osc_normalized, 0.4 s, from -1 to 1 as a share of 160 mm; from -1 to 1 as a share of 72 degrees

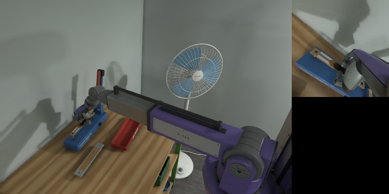R 740 -368 82, -8 8 -99, 94 -31 -10, 0, tips 17 33 104, 18 63 104, 7 33 70, -8 29 64, -17 31 57. Base. Camera 385 493 860, 3 -83 -56, -100 -6 4

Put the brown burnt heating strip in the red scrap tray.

[-0.045, -0.009, 0.038, 0.000, 0.000, 0.000, 1.00, 0.000, 0.000, 0.000, 0.000, 0.000, 0.000, 0.000, 0.000, 0.000, 0.000, 0.000, 0.000, 0.000, 0.000, 0.000, 0.000, 0.000, 0.000]
